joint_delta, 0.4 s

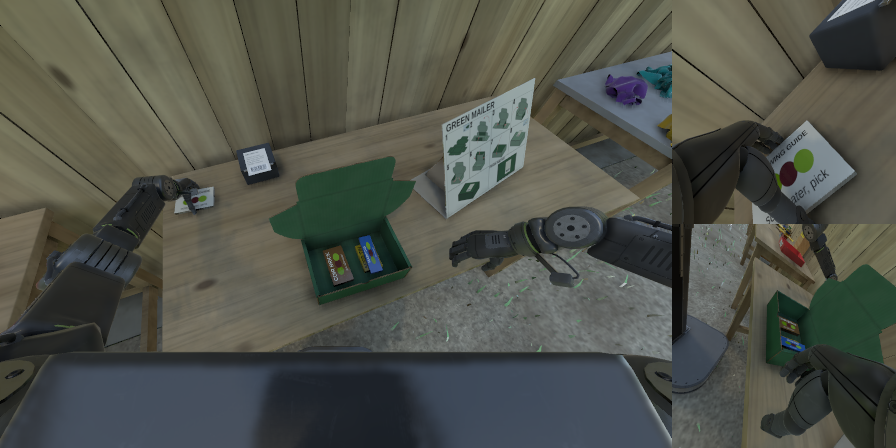R joints 47 92 -75 123 104 -44 -57, 331 -309 962, -2 -8 -100, 26 96 -9, 50, tips 12 8 105, 18 71 105, 4 71 105, -11 71 102, -23 73 92. L joints 43 39 -41 37 53 -33 5, 625 482 832, 4 1 -100, -97 -25 -4, 81, tips 13 18 100, 18 -90 104, 3 -90 104, -11 -90 101, -23 -82 89. Torso joints 819. Base. Head 0 58. Camera 123 0 1475, 53 0 -85, 0 -100 0

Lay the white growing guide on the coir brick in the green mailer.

Rt500500500i500500500m500499500r500500500l500500500 L503494500486503506491490t500495502i500507501m500506502r500512501l500503502 B500500500 E499500
